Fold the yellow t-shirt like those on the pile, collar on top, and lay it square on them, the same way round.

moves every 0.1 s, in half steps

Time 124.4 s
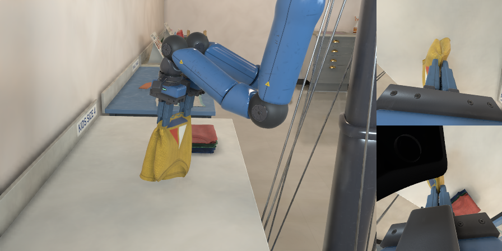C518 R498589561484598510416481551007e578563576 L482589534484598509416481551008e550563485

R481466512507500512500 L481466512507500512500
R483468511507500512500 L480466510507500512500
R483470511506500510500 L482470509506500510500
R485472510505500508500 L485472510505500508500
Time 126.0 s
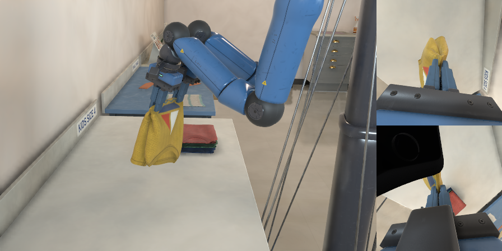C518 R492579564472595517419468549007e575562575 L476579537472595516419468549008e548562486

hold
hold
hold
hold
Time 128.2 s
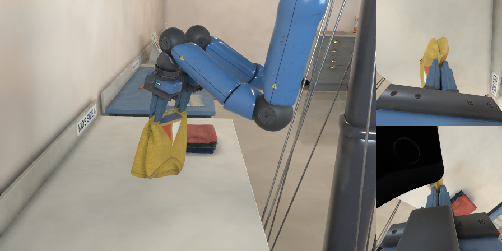C518 R495583548479597514420474555007e572561571 L478583522479597514420474554008e553563481

R508512452497504495500 L505510455497504495500
R509512450497504495500 L505512455495504496500
R509512450495504496500 L503512453495504496500
R509512450495504496500 L503512453497504495500
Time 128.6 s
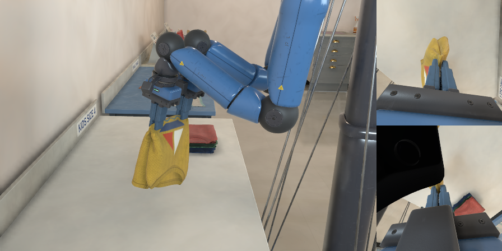C518 R496586537483598512421479558007e570561567 L478586512482598512421479557008e556564478

R509512450497504495500 L503512453497506495500
R509512450497504495500 L505512455495506496500
R510512451494504494500 L505512455495504496500
R508510452494504494500 L505512455497504495500
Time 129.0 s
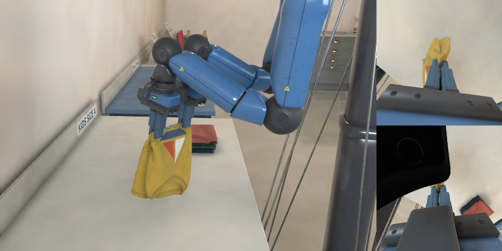C518 R498589526487599510422484561007e567559563 L479589502486599510422483561008e558564477

R507510455497504495500 L504512457497504495500
R507510458498504497500 L503510460495504496500
R507510458496504498500 L504508462495504496500
R507508462495504496500 L504508465498504497500
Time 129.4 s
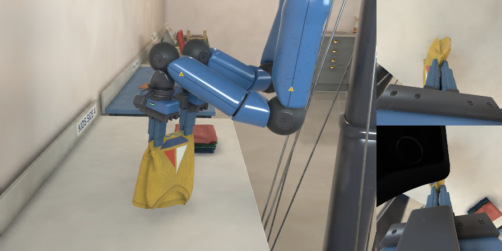C518 R500592516490599508424487564007e565558559 L480591493490599508424487564008e559564476

R506506468 L502508470498504497500
R505506471498502497500 L502506473496502498500
R504506476498502497500 L502506477496502498500
R503504482 L503504482
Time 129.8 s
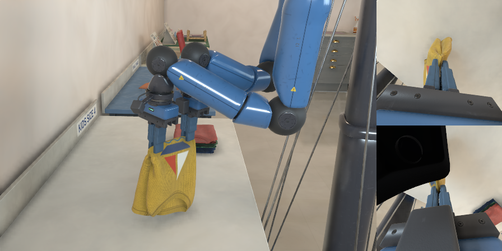C518 R501593510493600507425490565007e563556556 L481593486493600506425490565008e559564476

R503502486497502499500 L501502487499502498500
R502502492
L499500498
L500500500
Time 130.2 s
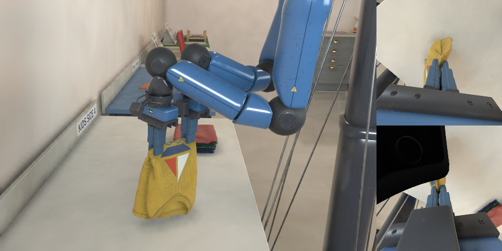C518 R501594508493600506425491566007e563556555 L481594485494600506425491566008e559564476

hold
hold
hold
hold
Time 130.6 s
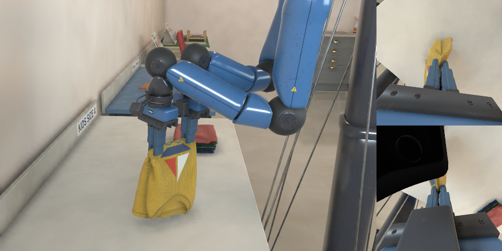C518 R501594508493600506425491566007e563556555 L481594485493600506425491566008e559564476

hold
hold
hold
hold
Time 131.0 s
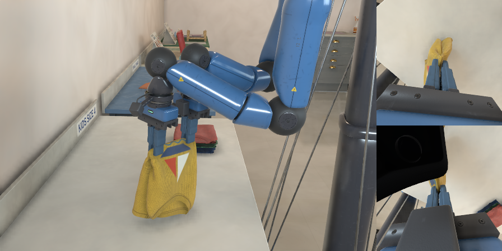C518 R501594508493600506425491566007e563556555 L481594485493600506425491566008e559564476

hold
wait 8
B500500496
B501498486
B501495471
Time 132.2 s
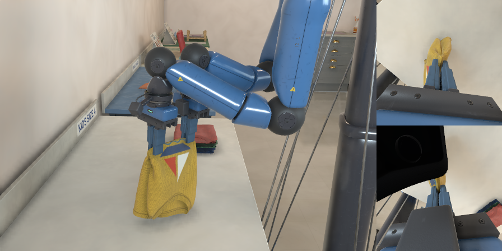C518 R501594509493600506427491567007e564556556 L480594487494600506426491567008e558564477

B501492456
B500489443
R502498506500500500500 B500487435
B501487432
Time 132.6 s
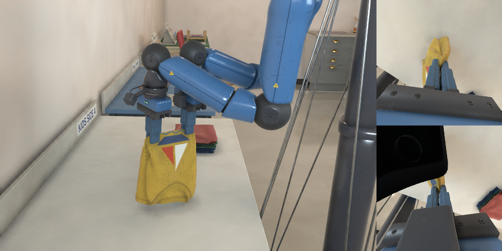C518 R501594529495600507439491578007e571556565 L477594511495600507438491578008e552564488

B501488433
B500489438
B500491447
B501493459
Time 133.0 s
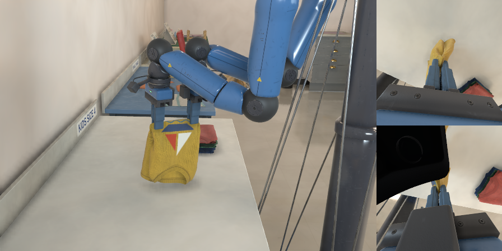C518 R506594552496600508454491589007e580556574 L478594538496600508454491588008e548564501

B501495473
B500498488
B501499490
B503498478
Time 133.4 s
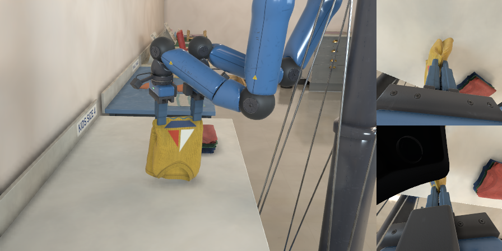C518 R508593559496600508460491591007e583556576 L479594547497600508459491591008e547564506

B505496461
B506495448
B508494439
B509493433
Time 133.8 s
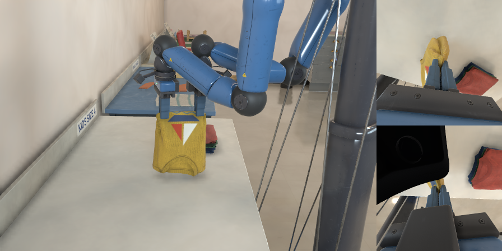C518 R511594575498600509473491596007e589556581 L482594567498600509473491596008e543564517

B509493432
B508493435
B507494442
B505495452
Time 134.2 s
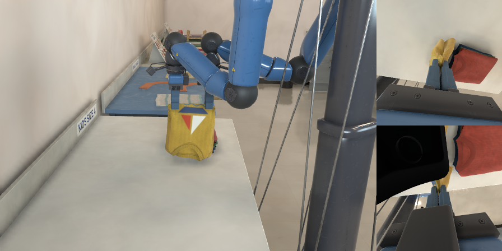C518 R521594597500600509493491599007e598556587 L490594595500600509493491599008e540564533

B504497465
B502499481
hold
hold
